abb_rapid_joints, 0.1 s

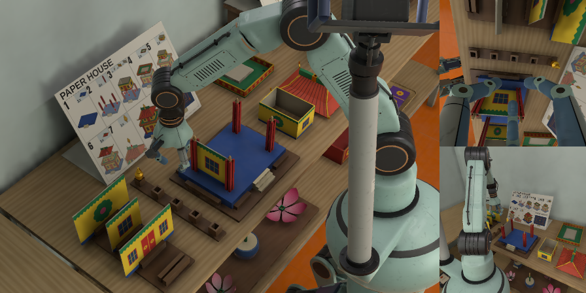R joints -33 22 101 -10 51 63, 400 251 194, 1 -6 -100, 92 -39 3, 42, tips 0 -29 147, 25 15 147, -25 15 147. Torso joints 251. Base. Camera -365 1041 1394, 43 -54 -72, -78 -62 0
MoveAbsJ [-33.1,21.8,101.2,-10.2,51.2,62.6], vmax, fine, tool0;
g_MoveTo 42.2;
Set_thumb [0.0,-28.9,146.9];
Set_index [25.4,14.7,146.9];
Set_middle [-25.1,14.6,146.7];
Set_torso [250.5];
Set_base [0.0,0.0,0.0];

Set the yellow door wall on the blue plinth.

MoveAbsJ [-38.2,26.1,95.8,-7.5,53.2,56.1], vmax, fine, tool0;
g_MoveTo 42.4;
Set_thumb [0.0,-28.4,146.9];
Set_index [25.6,14.8,147.1];
Set_middle [-25.2,14.6,146.6];
Set_base [-0.1,0.0,0.0];
